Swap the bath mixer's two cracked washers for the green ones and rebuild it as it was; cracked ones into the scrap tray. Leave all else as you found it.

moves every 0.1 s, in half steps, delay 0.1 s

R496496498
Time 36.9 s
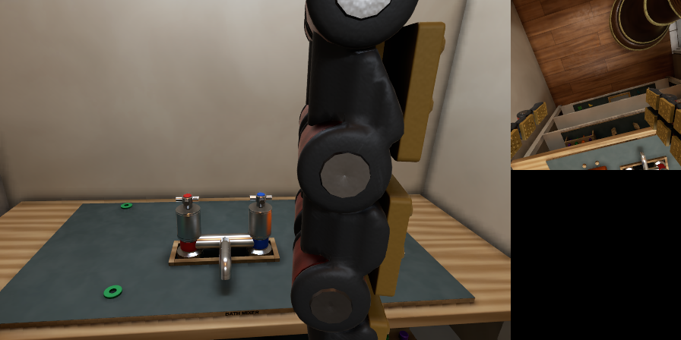C521 R524520263499600499401500514132e455381227

B502500500
B506499500
B512498500
B518497500
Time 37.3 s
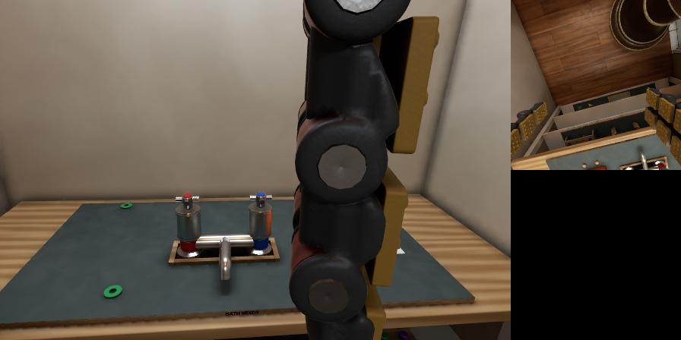C521 R524519264499600500401500514132e455381228

B524496500
B530495500
B535495500
B539495500
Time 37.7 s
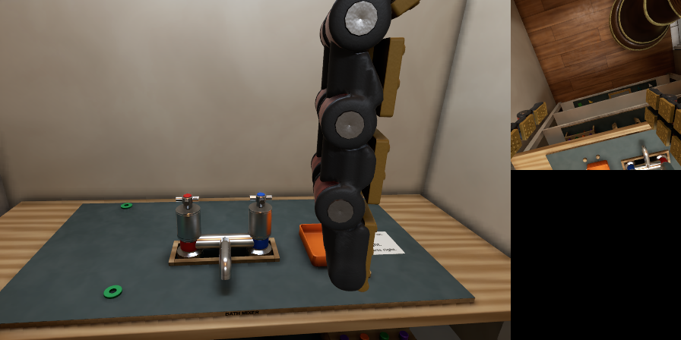C521 R528520274499600499401499514132e458382237

B542494500
B544493500
B545493500
B546493500
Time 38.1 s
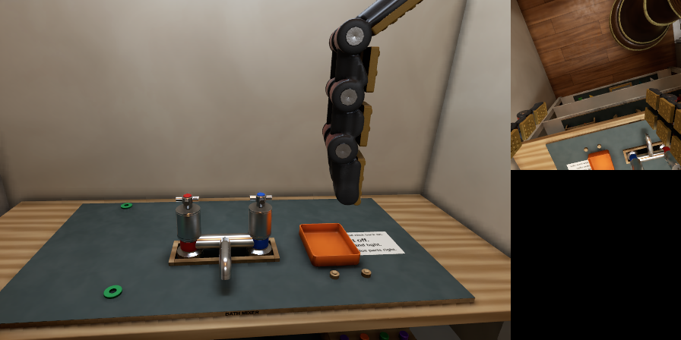C521 R533520291499600499401500514132e463382252

R498496497 B546493500
B545493500
B543493500
B540494500
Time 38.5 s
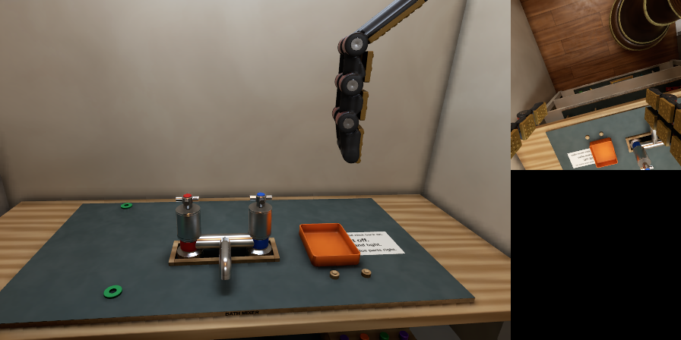C521 R538520308499600499401499514132e468381270

B535495499
B530496499
B525496500
B520497500
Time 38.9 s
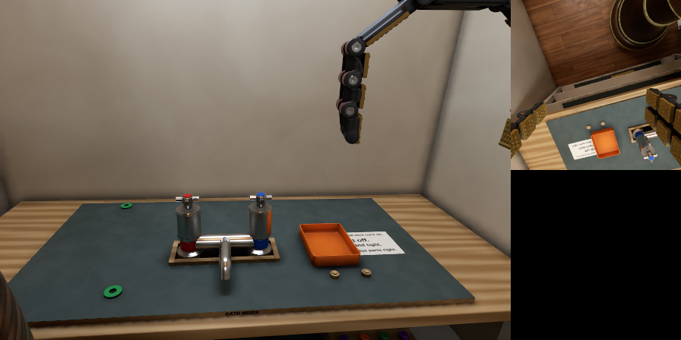C521 R542520321499600499401499514132e472381284

B514498500
B508499500
hold
hold
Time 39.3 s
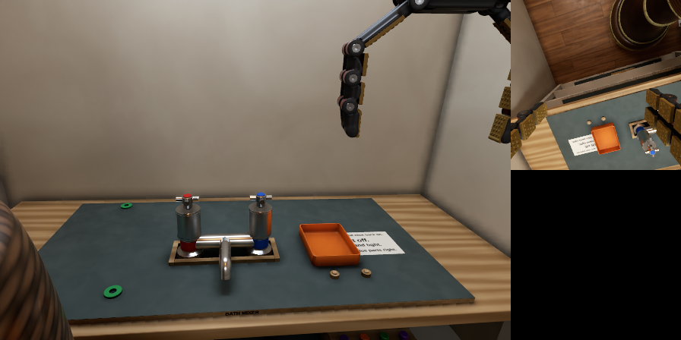C521 R544520326499600499401499514132e474381290

R494496502500500500460
R482498527500502500460
R467498555500504500460
R451498581500506500500
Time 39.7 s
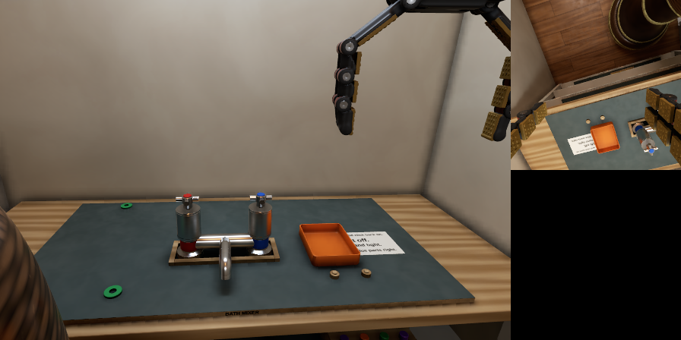C521 R542520329499600499401499515132e474381291

R441496592502508499500
R439496596503510501460
R440496593503510501460
R441496595501508502460
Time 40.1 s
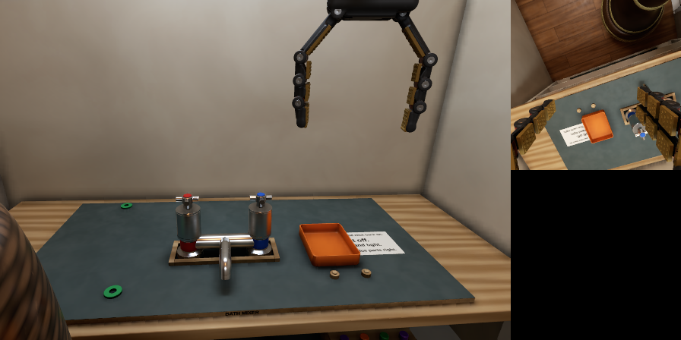C521 R531520348500600499402500521110e470382297

R441498595503508501460
R440500598503510501464
R439506596503512501500
R441516595503512501500
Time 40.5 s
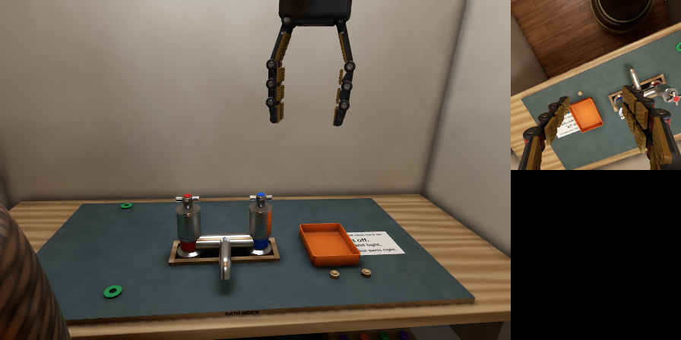C521 R519520367500600499404501528073e467383306

R442528589503512501500
R446544584501516502500
R450560577503518501500
R458578564503520501500
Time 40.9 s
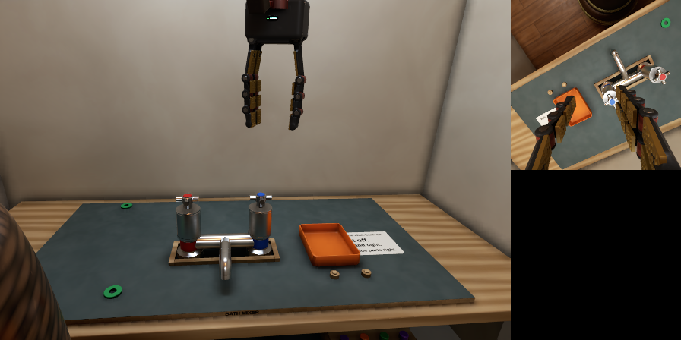C521 R508527385500600499407501537060e465388318

R467590551503524501500
R478600536503528501500
R484602523503528501500
R491590508503526501500
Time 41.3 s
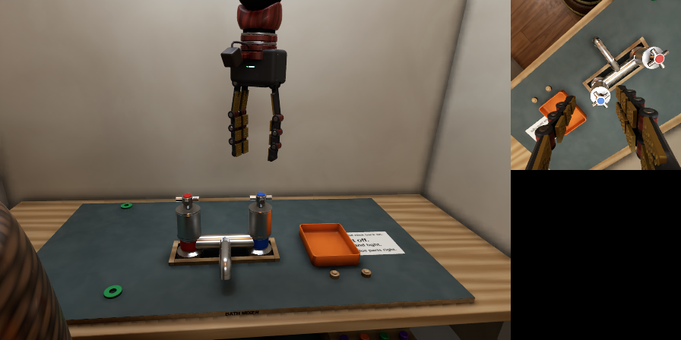C521 R503546396500600499415501552060e467399331

R497570502503520501500
R498538497502512499500
R499512496
hold
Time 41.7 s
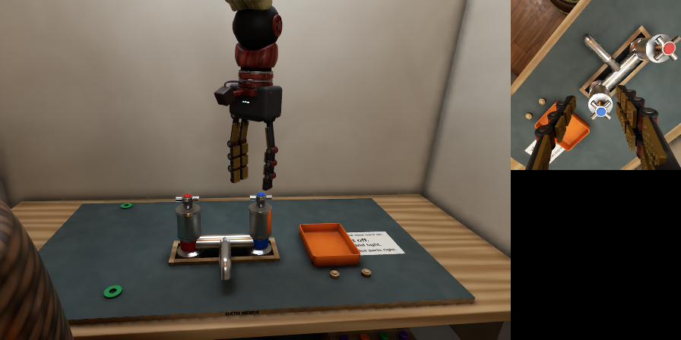C521 R502559397500600499422500562060e470408338

hold
hold
hold
hold
hold
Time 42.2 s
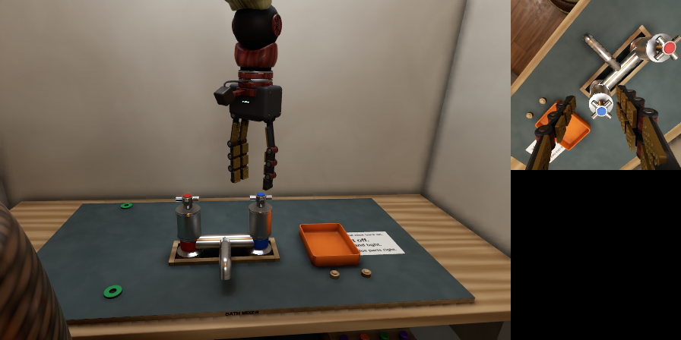C521 R502558397500600500422500562060e470408338

R496494498
hold
hold
hold
